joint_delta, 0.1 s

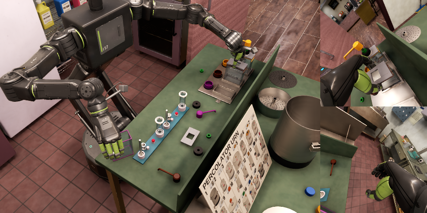R joints 107 67 -96 98 -112 76 -126, 541 -397 264, 1 0 -100, 93 -37 1, 50, tips 15 14 124, 21 79 125, 4 80 125, -12 80 122, -27 82 109. L joints 80 45 -79 65 48 -107 111, 560 452 137, -2 0 -100, 11 -99 -1, 52, tips 15 -13 125, 24 -80 125, 6 -80 125, -10 -42 56, -22 -42 51. Torso joints 396. Base. Camera 1033 -721 1066, -45 52 -73, 76 65 -1

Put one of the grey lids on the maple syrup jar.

R500500500500500500500501t500501500i500500500m500500500r500501500l500500500 L495500500500499504503485t501489499i499505500m500505499r499500501l501501501 B500500500
